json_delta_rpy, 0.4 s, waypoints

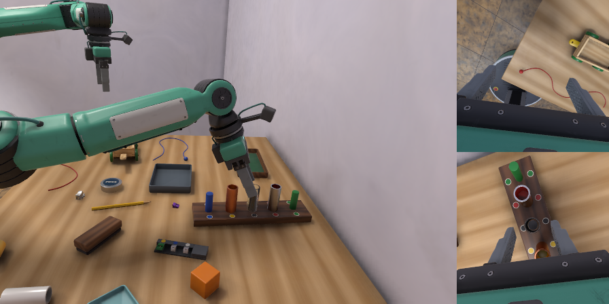R 710 -653 886, 38 -21 -90, -47 -88 1, 55. L 498 -52 990, 0 0 -100, 0 -100 0, 110. Camera 365 -1129 1208, 47 79 -39, 87 -48 8

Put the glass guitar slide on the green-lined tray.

{"right": {"position": {"x": 14.4, "y": -8.3, "z": -34.4}, "rotation": {"roll": -0.1, "pitch": -0.1, "yaw": 0.0}}, "left": {"position": {"x": -0.1, "y": 0.0, "z": 0.0}, "rotation": {"roll": -0.1, "pitch": -0.1, "yaw": 0.0}}}
